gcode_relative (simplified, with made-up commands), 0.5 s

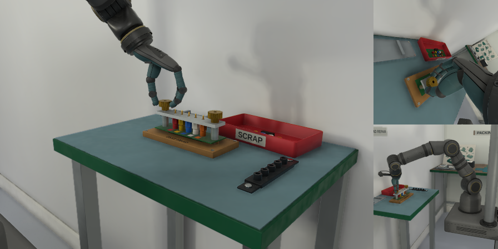R 493 147 73, -1 0 -100, 42 -91 -1, 26, tips 13 18 105, 20 57 106, 5 57 105. Base. Camera 39 -319 206, 72 64 -27, 67 -74 0

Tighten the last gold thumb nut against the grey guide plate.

G91 G1 X-1.0 Y0.4 Z-0.4 A0.3 B0.0 C54.3 S33.7
M100 (thumb) -1.1 0.2 0.0
M100 (index) 0.5 2.7 0.0
M100 (middle) 0.0 2.3 0.0
